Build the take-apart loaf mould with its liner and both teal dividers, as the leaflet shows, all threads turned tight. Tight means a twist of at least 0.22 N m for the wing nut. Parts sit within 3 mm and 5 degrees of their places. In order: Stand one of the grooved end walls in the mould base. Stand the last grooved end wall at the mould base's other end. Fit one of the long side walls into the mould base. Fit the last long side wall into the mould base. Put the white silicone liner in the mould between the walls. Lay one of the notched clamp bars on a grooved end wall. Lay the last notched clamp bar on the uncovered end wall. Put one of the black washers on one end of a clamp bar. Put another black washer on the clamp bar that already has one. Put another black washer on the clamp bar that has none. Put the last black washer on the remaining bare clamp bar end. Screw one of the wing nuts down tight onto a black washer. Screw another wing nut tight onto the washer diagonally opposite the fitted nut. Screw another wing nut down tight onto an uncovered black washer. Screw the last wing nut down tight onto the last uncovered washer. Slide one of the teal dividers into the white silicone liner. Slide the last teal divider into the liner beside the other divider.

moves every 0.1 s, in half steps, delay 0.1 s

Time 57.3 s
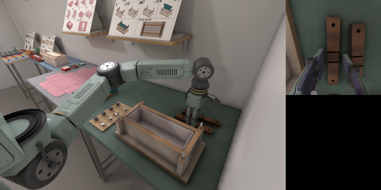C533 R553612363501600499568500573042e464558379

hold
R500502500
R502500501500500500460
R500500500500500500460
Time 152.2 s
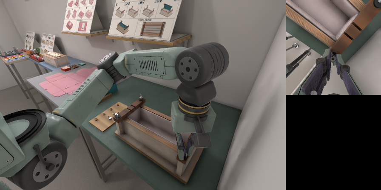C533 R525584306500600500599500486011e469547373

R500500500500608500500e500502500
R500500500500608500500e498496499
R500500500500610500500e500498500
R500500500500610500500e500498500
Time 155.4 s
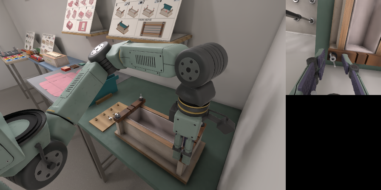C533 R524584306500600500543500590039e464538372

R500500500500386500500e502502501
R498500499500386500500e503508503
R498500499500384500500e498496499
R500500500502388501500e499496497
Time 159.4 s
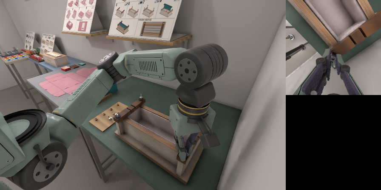C533 R525585306500600500600500508011e469547373

R500498500500612500500e500500500
R500498500500614500500e496490498
R500498500500612500500e501498498
R500498500500610500500e501498498
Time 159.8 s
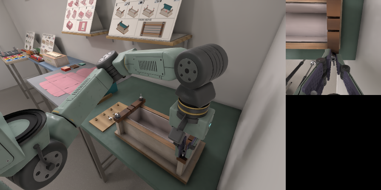C533 R524585306500600500571500430011e468546373

R499498502500612500500e501500498
R499498502500610500500e501498498
R499498502500610500500e501498498
R499498502500612500500e505504498
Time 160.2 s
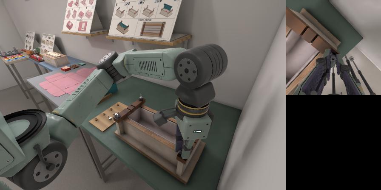C533 R524585306500600500495500400011e468547373

R499498502500604500500
R499498502500564500500
R500498500502522501500
hold
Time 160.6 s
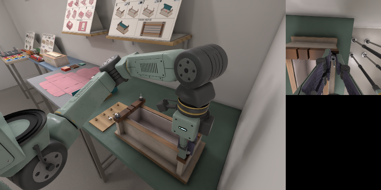C533 R524585306500600500440499420011e470550373

R500498500500500500500
R499498502500500500510
hold
hold
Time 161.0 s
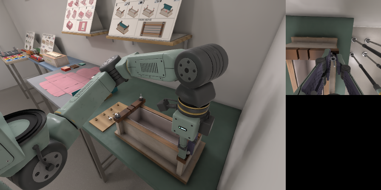C533 R524585306499600500438500421015e470550373

hold
R501500498500492500518
R501500498500450500500
R500500500500406500500e476454495
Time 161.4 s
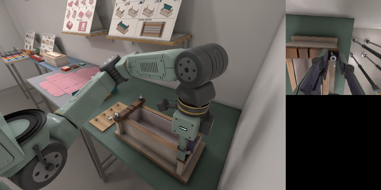C533 R524585306500600500444500417027e470550373

R500500500500386500500
R500500500500380500500
R502500501500384500500e485472493
R502500501500382500500e493486497
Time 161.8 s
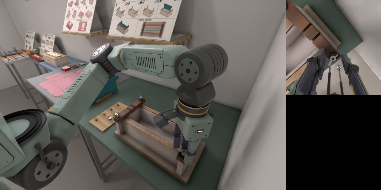C533 R524585306500600500526500404039e465539372

R500500500500382500500e496492498
R500500500500382500500e500500500
R500500500500382500500e502504501
R501500503500384500500e500500500
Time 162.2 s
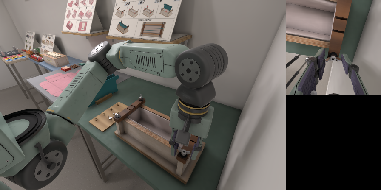C533 R524585306500600500587500451039e464538371

R499500502500384500500e500502500
R500500500500382500500e502506501
R500500500500382500500e500500500
R500498500502382501500e500498500
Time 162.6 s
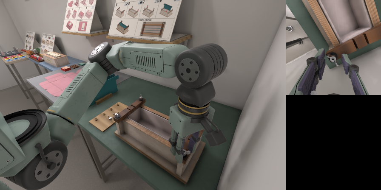C533 R525585306500600500588501547039e464538372

R497500501502382501500e504506502
R500500500500380500500e496496498
R500500500501382498500e496494498
R498500499500382500500e500500500
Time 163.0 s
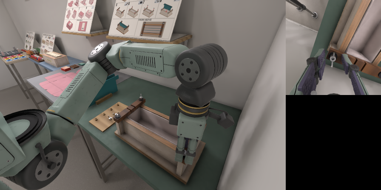C533 R524585306500600500518500598039e464538371

R498500499500382500500e500498500
R499500502500382500500e500500500
R500500500500382500500e502506501
R500500500500382500500e501500498
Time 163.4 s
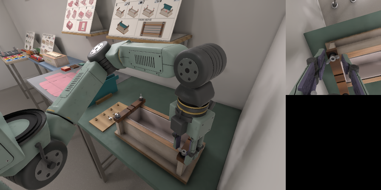C533 R524585306500600500434500575039e463537372

R500500500500384500500e499496497
R498500499500382500500e501496498
R501500498500382500500e495488496
R501500498500392500461
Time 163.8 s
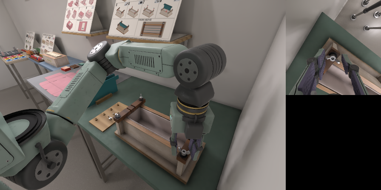C533 R524585306500600500400500495039e463537372

R500500500500432500500
hold
hold
hold
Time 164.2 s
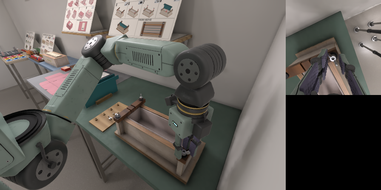C533 R524585306500600500411500455023e460532370

hold
hold
hold
hold
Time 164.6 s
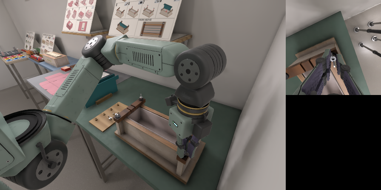C533 R524585306500600500410500456011e460532370

hold
hold
hold
R499498502500550500500e517530510
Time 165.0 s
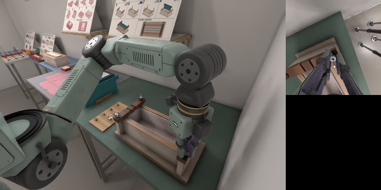C533 R524585306500600500410500456011e461532370

R499498502500600500500
R499498502500614500500
R499498502500614500500e528556511
R501498503500618500500e523544506
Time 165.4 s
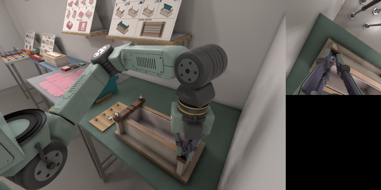C533 R524585306499600500403499525011e465540372

R501498503500616500500e509522504
R502498501498618499500e499504502
R500498500498618499500e497498501
R500498500500616500500e499500502
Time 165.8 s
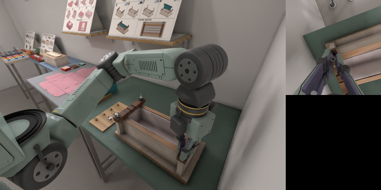C533 R524585306500600500459500591011e468547373

R500498500500618500500e500500500
R500498500499616502500e500502500
R500498500499616502500e498496499
R500498500499618502500e500498500
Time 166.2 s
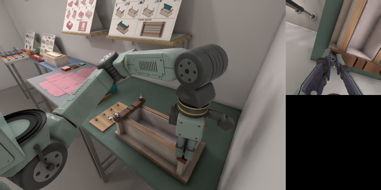C533 R524585306500600500545500589011e468547373

R500498500499618502500e502502501
R500498500499620502500e498496499
R500498500499616502500e500500500
R500498500499616502500e502504501
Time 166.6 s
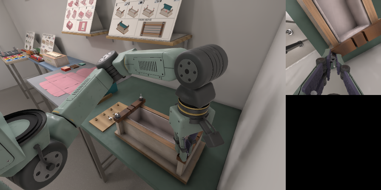C533 R525585306500600500598500520011e468546373

R500498500499620502500e503500499
R500498500499618502500e503502499
R500498500500616500500e498496499
R500498500500616500500e500498500
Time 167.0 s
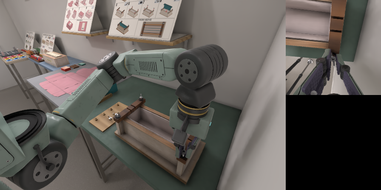C533 R525585306500600500576500435011e469547373

R500498500500616500500e503502499
R499498502500616500500e499494497
R499498502500618500500e504506500
R499498502500616500500e504506500
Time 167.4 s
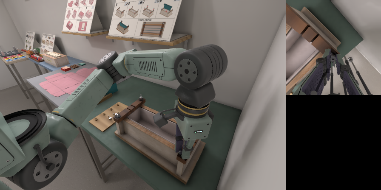C533 R524585306500600500498500400011e468547373

R499498502500612500500e507512499
R499498502500566500500
R500498500502524501500
hold
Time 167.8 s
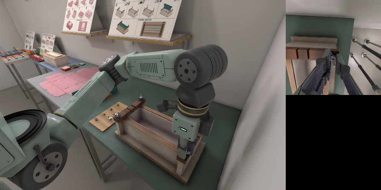C533 R524585306500600500439499421011e470550373

hold
R499498502500498500510
hold
hold
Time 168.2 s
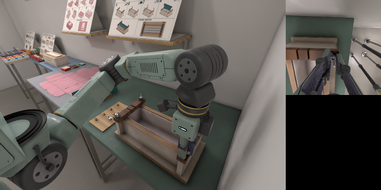C533 R524585306500600499439499421014e470550373

hold
R501500498500492500518
R501500498500452500500
R500500500502406501500
